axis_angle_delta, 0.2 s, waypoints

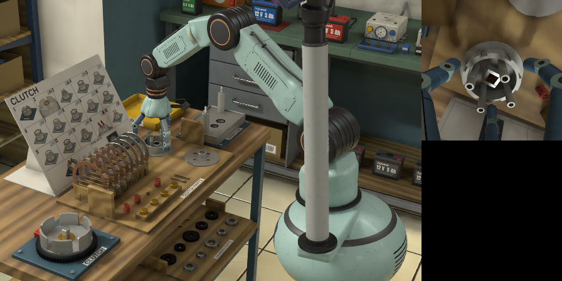R 576 -152 44, 0 0 -100, -1 100 0, 100, tips 0 -58 147, 50 29 147, -50 29 147. Base. Camera -481 1501 1049, 41 -79 -46, -88 -48 3

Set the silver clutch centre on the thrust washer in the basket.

position: 0.0 0.0 -0.6; rotation: -0.21 -0.97 -0.13 0.1; gripper: 10.0; thumb: 0.0 0.1 0.0; index: 0.0 0.0 0.0; middle: 0.0 0.0 0.0
base: 0.0 0.0 0.0
